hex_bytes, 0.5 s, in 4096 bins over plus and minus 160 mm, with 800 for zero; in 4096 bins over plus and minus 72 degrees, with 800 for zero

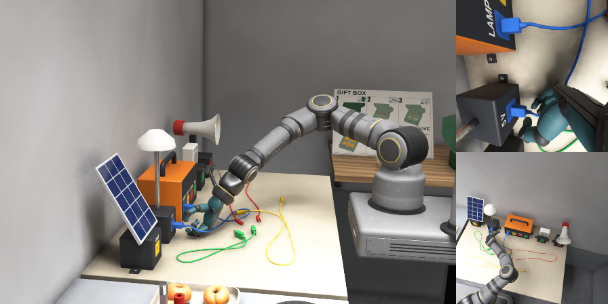R -106 539 1318, -85 21 -48, 13 97 20, 11, tips 14 23 90, 14 56 91, 5 37 65. Base. Camera 579, 0 25 97, 100 -1 0

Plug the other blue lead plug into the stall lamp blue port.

7A0752574800800800DBD8008008008047E28007FF7F87D8800800800
